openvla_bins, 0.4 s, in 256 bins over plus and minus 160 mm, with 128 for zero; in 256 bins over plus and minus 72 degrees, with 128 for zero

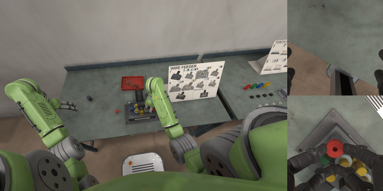R 55 83 777, 0 53 85, -59 68 -43, 19, tips 19 -17 145, 18 18 146, -18 4 146, -18 -5 146. L -473 111 659, 0 53 85, 80 -51 32, 126, tips 18 74 147, 18 -74 147, -18 -74 147, -18 74 147. Base. Head -8 58. Camera 830, 0 -53 -85

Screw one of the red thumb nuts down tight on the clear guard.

135 123 131 128 158 176 8 128 128 128 128 128 128 128 128 128 128 128 128 128 128 128 128 128 128 255 128 128 128 128 128 128 128 128 128 128 128 128 128 128 128 128 128
